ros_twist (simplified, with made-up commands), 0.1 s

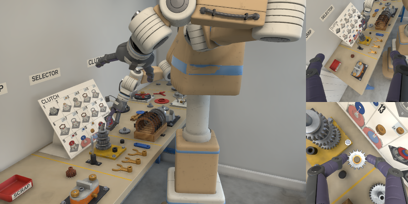R 423 -130 946, 42 24 -87, 49 -87 0, 34, tips 0 -26 146, 0 25 146. L 248 386 1342, 36 -77 -53, -92 -21 -32, 126, tips 0 75 146, 0 -74 147. Base. Camera 122 1136 1511, 6 -94 -32, -100 -6 0

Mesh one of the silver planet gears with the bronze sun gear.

right_twist: {linear: {x: -0.001, y: 0.002, z: 0.178}, angular: {x: 0.01, y: -0.06, z: 0.00}}
right_gripper: {position: 0.019}
right_thumb: {thumb_x: 0.000, thumb_y: 0.021, thumb_z: -0.010}
right_index: {index_x: 0.000, index_y: -0.021, index_z: -0.010}
left_twist: {linear: {x: 0.000, y: 0.000, z: 0.000}, angular: {x: 0.00, y: 0.00, z: 0.00}}
left_gripper: {position: 0.126}
left_thumb: {thumb_x: 0.000, thumb_y: 0.000, thumb_z: 0.000}
left_index: {index_x: 0.000, index_y: 0.000, index_z: 0.000}
cmd_vel: {linear: {x: 0.000, y: 0.000}, angular: {z: 0.00}}
